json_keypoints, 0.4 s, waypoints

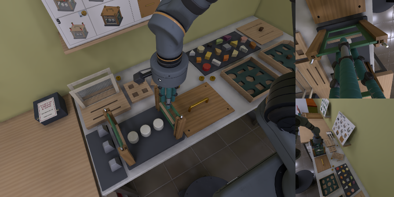R 455 100 187, 0 -1 -100, -86 -50 0, 24. Base. Camera 192 273 670, 53 -19 -82, -46 -89 -9
{"arm": {"points": [455.3, 101.2, 307.1, 474.6, 111.4, 187.1, 436.2, 89.1, 187.2]}, "base": [0.0, 0.0, 0.000]}

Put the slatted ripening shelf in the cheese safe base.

{"arm": {"points": [455.9, 110.4, 339.5, 471.9, 124.5, 219.4, 439.0, 95.7, 219.6]}, "base": [-0.8, 0.0, 0.000]}
